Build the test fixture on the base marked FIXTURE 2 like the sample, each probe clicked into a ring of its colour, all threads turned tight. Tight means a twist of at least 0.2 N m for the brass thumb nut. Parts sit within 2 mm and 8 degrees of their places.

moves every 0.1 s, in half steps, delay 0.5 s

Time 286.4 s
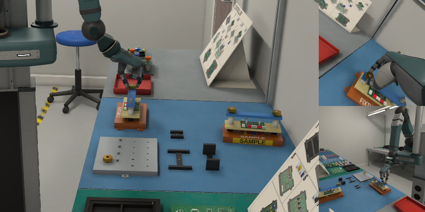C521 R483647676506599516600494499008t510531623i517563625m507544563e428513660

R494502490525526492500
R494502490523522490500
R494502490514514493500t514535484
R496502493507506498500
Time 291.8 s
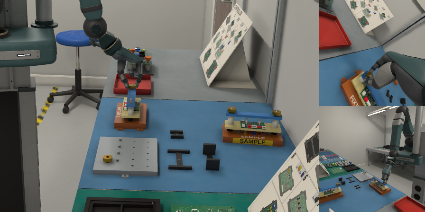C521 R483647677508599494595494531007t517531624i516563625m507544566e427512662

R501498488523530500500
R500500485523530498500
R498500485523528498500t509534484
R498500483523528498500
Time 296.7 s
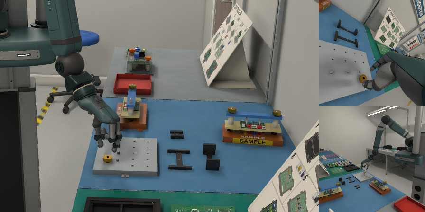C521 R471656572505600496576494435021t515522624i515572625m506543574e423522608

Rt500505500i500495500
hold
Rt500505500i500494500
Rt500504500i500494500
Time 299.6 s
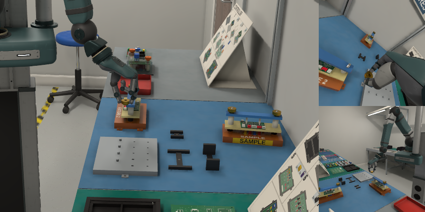C521 R481641631506600498598494480010t515529624i515563625m506545563e421507640

hold
hold
R500508500
R502518501
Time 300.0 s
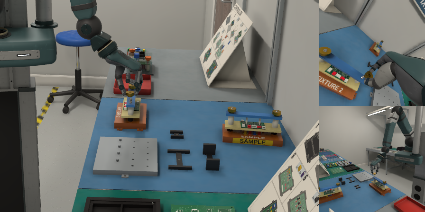C521 R483642641506600499599494489010t515529624i515563625m506545563e422507644

R502520501
R500518500
R500510500
hold
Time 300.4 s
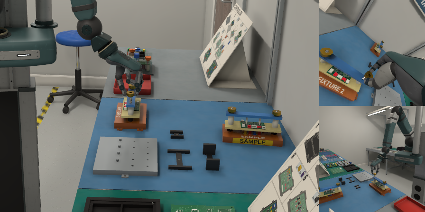C521 R483642642506600499599494489010t515529624i515563625m506545563e423508644

R498502499
hold
Rt501511497i502488497
Rt500504499i500496499
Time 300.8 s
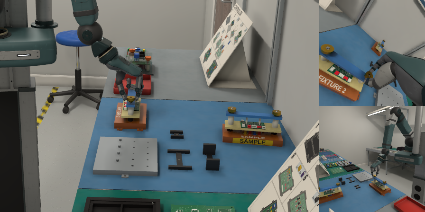C521 R483646642506600499599494489010t515529624i515563625m506545563e427511644

R500500500t500499500i500501500
Rt500497500i500503500
Rt500496500i500504500
hold
Rm500499502
Rm500499506
R498500499m500499508
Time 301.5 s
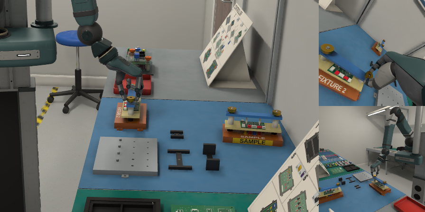C521 R483646642506600499599494489012t515528624i515565626m506545563e427511644

R489498495500500500500
R480498489500502500500m500500502
R475498485500504500500m500500502
R482500483500504500500m500500502
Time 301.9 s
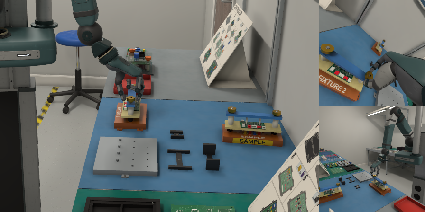C521 R483646642506600499599494489016t515525624i515569626m506544565e427511644

R517500484500504500500
R551500489i501494499m500500502
R539500502499498502500i500498499
R506500518500494500500m500501502
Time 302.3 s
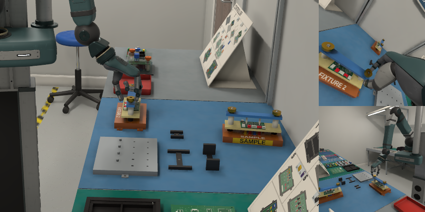C521 R481646640506600499599494488018t515525624i515573626m506543570e426510644

R495498526501494498500i500501500
R501500529500494500500t505502500
R514500526500494500500
R515498521501494498500t506505500
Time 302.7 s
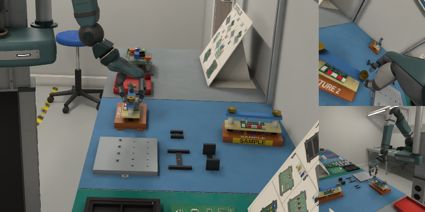C521 R486646638505600499599495486017t513523624i515568625m506543573e427511642

R483498518t505508499
R449500513t503509499
R461500498500502500500t500503500
R493500481500504500500t498499500
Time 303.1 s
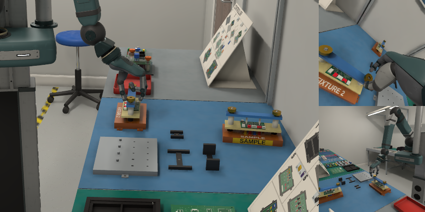C521 R486646643505600499599495491022t513519625i515569625m506544574e427511645

R505502472499506502500
R498500468499508502500t498498500i499498500
R485500471500508500500
R483500477500506500500i499495499
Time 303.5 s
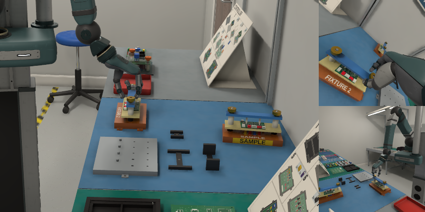C521 R480646645507600499599493492015t518527624i516570625m506544574e426510646

R519500482500504500500i500493499
R551500487i500492499
R537500502500498500500i500497500
R506500518500494500500i500501500
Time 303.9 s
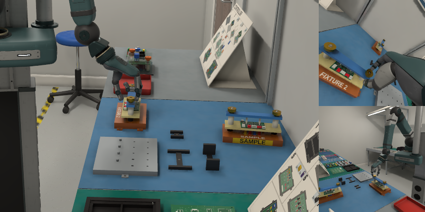C521 R481646641506600499599494488019t516525624i515574626m506544574e426510644

R495498526500494500500
R501500527500494500500t504502500
R514500524500494500500t505503500
R515500523501494498500t506505500
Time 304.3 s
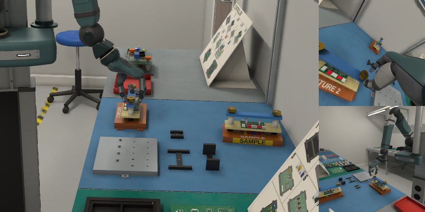C521 R486646637506600499599494486017t515523624i515567625m506544574e427511642

R483500518501496498500t506508499
R449500511t504509499
R461498498500502500500t500504499
R492500483500504500500t498499500
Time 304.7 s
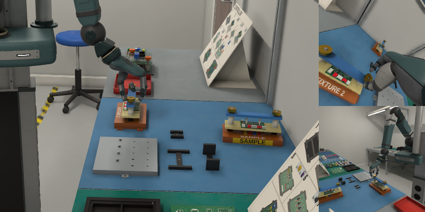C521 R486646642505600499599495490021t512520625i515569625m506544574e427511644

R505502474500506500500
R498500468500508500500
R485500471500508500500i499497500
R483500477500506500500t499499500i499495499
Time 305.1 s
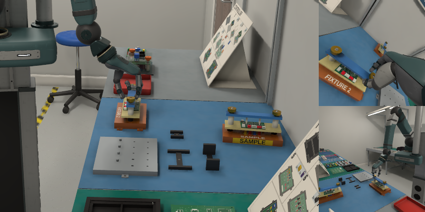C521 R480646645506600499600494493015t518526624i515569625m506544574e426510646

R517500482499504502500i500493499
R551500487i501492499
R539500500500498500500i501497500
R506500516500496500500i500501500
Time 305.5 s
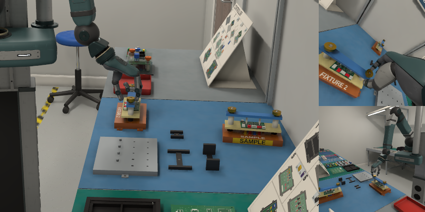C521 R481646641506600499599493488019t516525624i515574626m506544574e426510644

R495498526501494498500t502502500
R501500529501494498500
R514500526500494500500t505504500
R515500521500494500500t506506500
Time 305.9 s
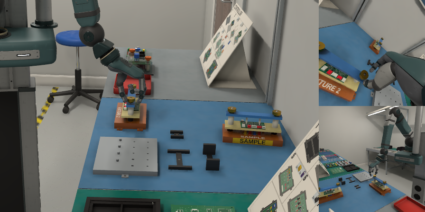C521 R486646638505600499599495487018t513522624i515567625m506544574e427511642

R483500518t505508500
R448500515501498498500t503509499
R454498509t500503499
Rt498499500
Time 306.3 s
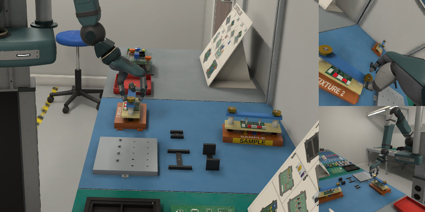C521 R486646643505600499599494491022t513519625i515569625m506544574e428511645

hold
hold
R505500489500502500500t499499500
R510500478500506500500
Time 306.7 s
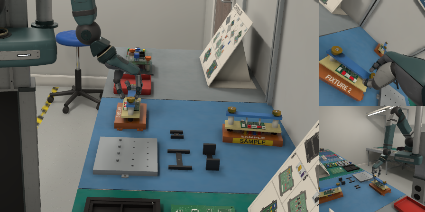C521 R480646646506600499600494493015t518526624i515569625m506544574e426510646

R506500470500508500500i500499500
R498500468500508500500
R485500471500506500500
R484500475499506502500i500495500
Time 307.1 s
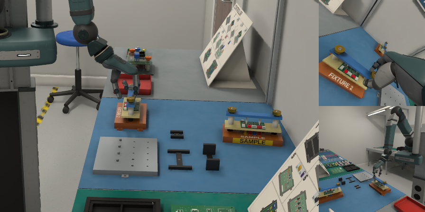C521 R480646646506600499600493493017t516525624i515569625m506544574e426510646

R518500480i500493499
R549500486500502500500i500492499
R537502502500498500500i500497499
R506500518500496500500i500501500
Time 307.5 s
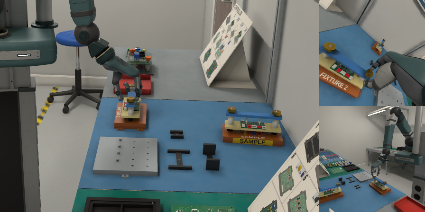C521 R481646641507600499599493488019t515524624i515573626m506544574e426510644

R495498526501494498500
R501500527501494498500t505502500i500502500
R514500524500494500500
R515500523500494500500t506505500
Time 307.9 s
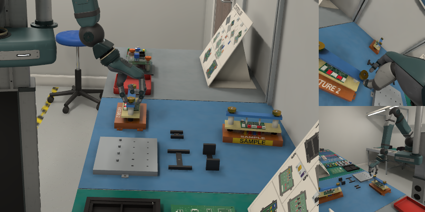C521 R486647638505600499599495486017t513523624i515567625m506544574e427512642

R483500518t505508499
R449500511501498498500t503509499
R461498498501502498500t500504499
R492500483500504500500t498499500
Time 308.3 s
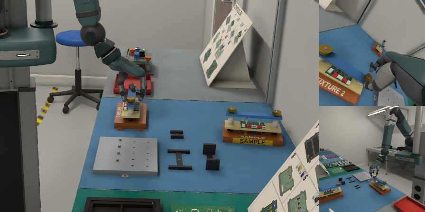C521 R486646642506600499599494490021t512520625i515569625m506544574e428511644

R505502474499506502500
R498500468499508502500i499498500
R485500471500508500500
R483500477500506500500i499495499
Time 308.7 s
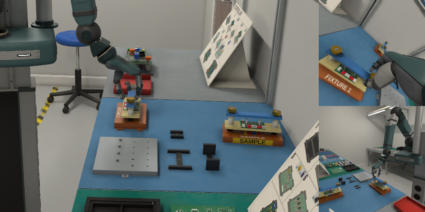C521 R480646645506600499600494493015t518526624i515569625m506544574e427511646

R517500482500504500500i500493499
R551500487i500492499
R539500500500498500500i500497500
R506500516500496500500i500501500
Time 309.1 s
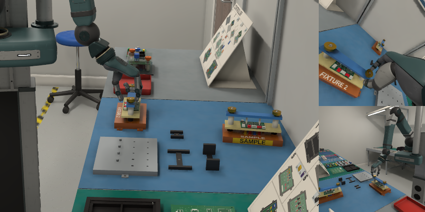C521 R481646641506600499599494488019t516525624i515574626m506544574e426510644

R495498526500494500500
R501500529500492500500
R514500526500494500500t505504500
R515500521501496498500
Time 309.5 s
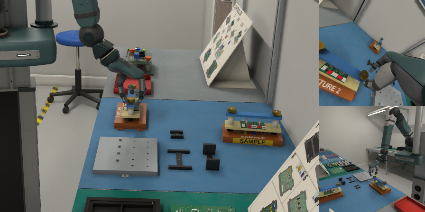C521 R486647637506600499599494486017t515523624i515567625m506544574e427511642

R483500518501496498500t505508499
R449500513t503509499
R461498498500502500500t500504499
R493500481500506500500t498499500
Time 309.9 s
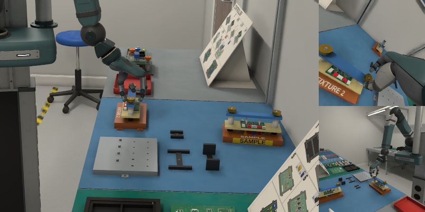C521 R486647642505600499599494491021t512520625i515569625m506544574e428511644

R505502472500506500500
R498502470500508500500
R484500473500508500500
R483500477499506502500i500495500
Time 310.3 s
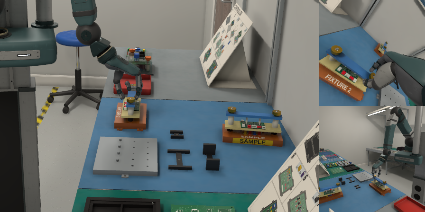C521 R480646646506600499600494493015t517526624i515569625m506544574e427511646

R518500480
R549500486i500493499
R537500502500498500500i500497499
R507500519500496500500i500501500
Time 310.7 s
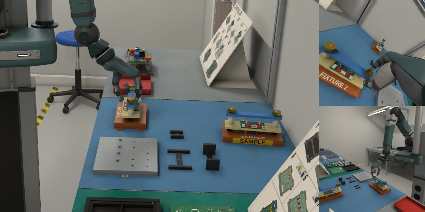C521 R481647641507600499599493488018t515525624i515573626m506544574e427511644

R495498526501494498500
R501500527501494498500t505502500
R514500524500494500500
R515500523500494500500t506505500
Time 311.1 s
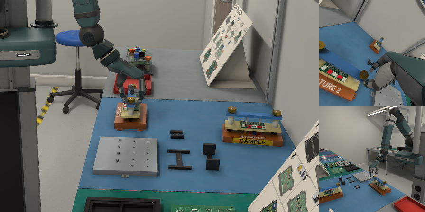C521 R486647637506600499599494486017t515524624i515568625m506544574e427511642

R483500518t505508500
R449500513501498498500t503509499
R454498509t500504500
Rt498500500
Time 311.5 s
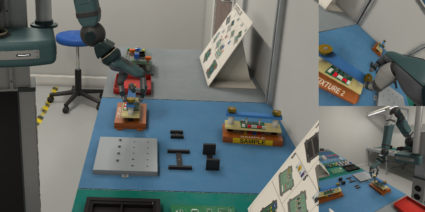C521 R486647642506600499599494490022t512520624i515569625m506544574e428512644

Rt498498500
hold
hold
R505500489500502500500i500499500
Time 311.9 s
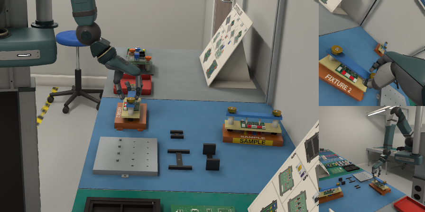C521 R480647646506600499600494493015t517526624i515569625m506544574e427511646

R510502478500506500500
R506502470500508500500
R496500468499508502500i499499499
R485500471499506502500i499496499
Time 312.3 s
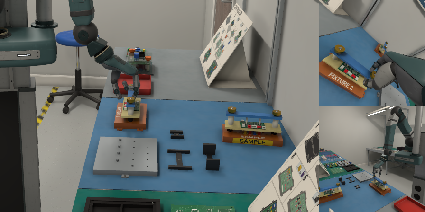C521 R480647646506600499600494493017t516525624i515570626m506544574e426510646

R485500477500506500500
R517500482i500492499
R549500486i500492499
R539500500500498500500i500497499
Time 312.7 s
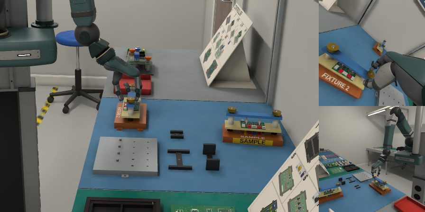C521 R481647642506600499599494489019t516525624i516573626m506544574e427511645

R508500517500496500500i500501500
R495498526501494498500i500503501
R501500529501494498500t504503500
R514500526500494500500t505504500
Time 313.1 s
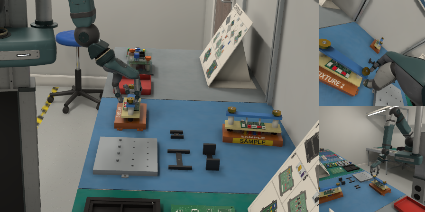C521 R485647638506600499599494486016t516525624i515567625m506544574e428512642

R515500521500494500500t505506500
R483498518t505509499
R449498511t503509499
R461500498t500503499
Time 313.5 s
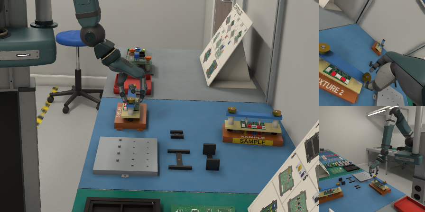C521 R485647641506600499599494489020t511521624i515569625m506544574e428512644

R490500483500504500500t498499500
R505502474500508500500t498498500
R498502468500508500500i500497499
R485500471500508500500
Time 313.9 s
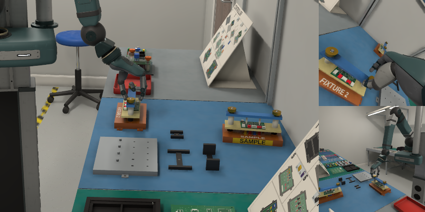C521 R484647645506600499600494493016t517525624i515570626m506544574e428512646

R483500477i500495498
R517500482499504502500i500493498
R551500487i500493499
R539500500500498500500i500498500
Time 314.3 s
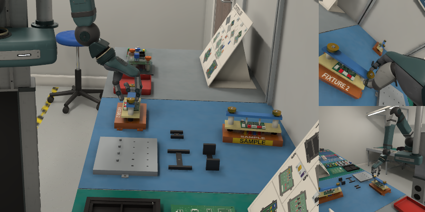C521 R481647641506600499599493489018t516525624i515573626m506544574e427511644

R506500516500494500500i500501501
R495500526501494498500
R501500529501494498500
R512500526500494500500t506503500
